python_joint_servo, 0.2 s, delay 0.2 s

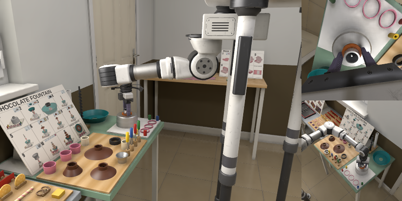R joints -13 82 99 96 99 82 59, 667 -300 89, -1 0 -100, -61 79 1, 55. Torso joints 674. Base. Camera 176 947 562, 26 -92 -29, -96 -27 0
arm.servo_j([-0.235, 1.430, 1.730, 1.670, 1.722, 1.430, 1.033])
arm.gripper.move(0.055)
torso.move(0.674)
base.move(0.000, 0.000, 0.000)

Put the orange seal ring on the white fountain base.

arm.servo_j([-0.235, 1.428, 1.732, 1.671, 1.726, 1.426, 1.032])
arm.gripper.move(0.069)
